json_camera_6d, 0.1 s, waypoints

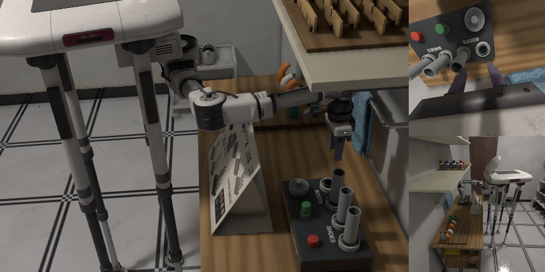R 393 45 1385, 8 81 58, -3 -58 82, 47. Base. Camera 1091, -7 -81 -58
{"arm": {"position": [0.393, 0.045, 1.385], "rotation": [-0.996, 0.085, 0.020, -0.033, -0.577, 0.816], "gripper": 0.047}, "base": [0.000, 0.000, 0.000]}

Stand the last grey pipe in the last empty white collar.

{"arm": {"position": [0.392, 0.025, 1.412], "rotation": [-0.997, 0.072, 0.020, -0.026, -0.580, 0.815], "gripper": 0.047}, "base": [0.000, 0.000, 0.000]}
